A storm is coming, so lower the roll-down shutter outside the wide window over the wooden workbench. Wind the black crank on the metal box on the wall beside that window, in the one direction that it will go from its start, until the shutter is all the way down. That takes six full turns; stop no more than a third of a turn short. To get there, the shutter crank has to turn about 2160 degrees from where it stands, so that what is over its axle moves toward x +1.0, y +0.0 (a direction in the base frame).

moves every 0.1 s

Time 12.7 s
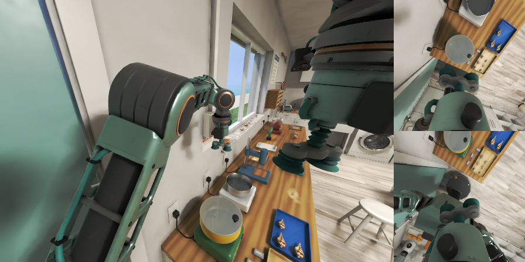C520 R532523284492600505599507514040e571501221 L525560364506600502591495459040e486507298

hold
R500500500 L501501501500498499500
L506503502499493496500
L514507505498484491500
L523511509497473486500
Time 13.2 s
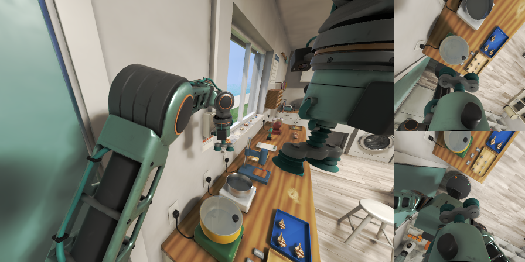C520 R532523284492600505599507514040e571501221 L529562366515599502596486475040e485507300

L530514515496463481500e493499505
L533516521495455478500e490499505
L532516526493447475500e489499507
L528515530491442473500e489499508
L521514534491441472500e488499508
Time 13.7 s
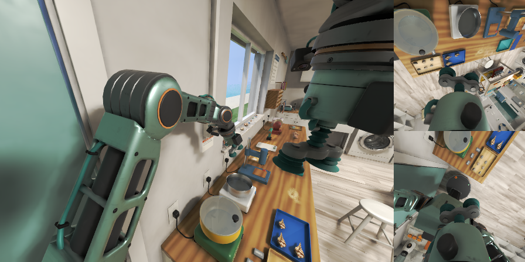C520 R532523284492600505599507514040e571501221 L546570379548586519562452561040e480507304

L513514535492441472500e488500508
L503512532493444472500e487500507
L495509528495450474500e488500506
L490506522498457476500e489500506
L487503517500463479500e490500505
